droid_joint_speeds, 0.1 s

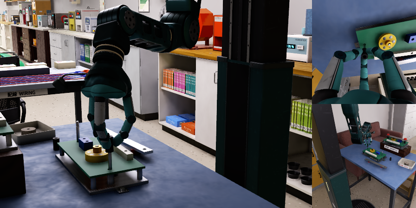R joints -33 9 94 13 -66 160, 419 248 942, 0 0 -100, -62 -79 0, 11, tips 0 -13 152, 12 7 152, -12 7 152. Torso joints 843. Base. Camera 681 1061 1202, -40 -89 -21, -91 41 -1

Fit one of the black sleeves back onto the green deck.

[0.01, -0.01, -0.34, 0.05, 0.33, -0.11, 1.00, 0.000, 0.000, 0.000, 0.000, 0.000, 0.000, 0.000, 0.000, 0.000, 0.000, 0.000, 0.000, 0.00]
